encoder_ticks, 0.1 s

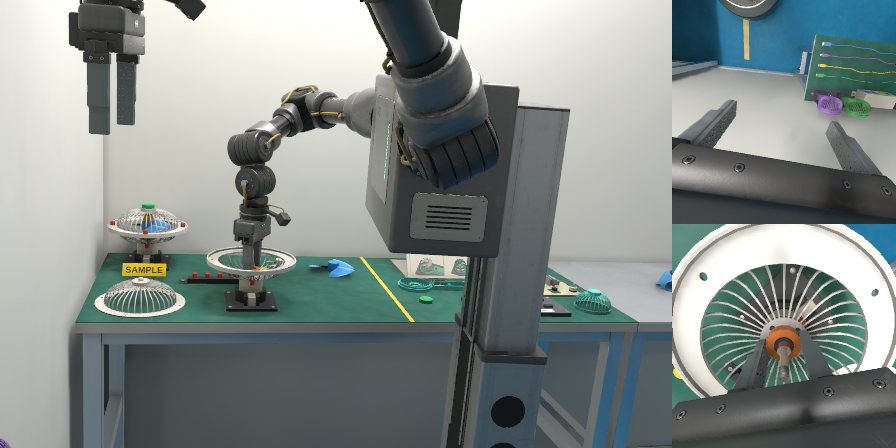R joints 89 65 -114 125 -69 -14 168, 366 -400 887, 0 1 -100, 34 94 1, 38. L joints -30 147 39 89 -84 47 126, 497 392 1293, 0 0 -100, 0 100 0, 110. Torso joints 791. Base. Camera 300 1204 1368, -8 -97 -22, -100 6 7
3057,2783,749,3467,1267,1883,3954,38,1708,3720,2495,3060,1094,2580,3481,110,791,0,0,2048

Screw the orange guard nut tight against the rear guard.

3057,2784,749,3466,1267,1883,3953,53,1708,3720,2495,3060,1094,2580,3481,110,791,0,0,2048
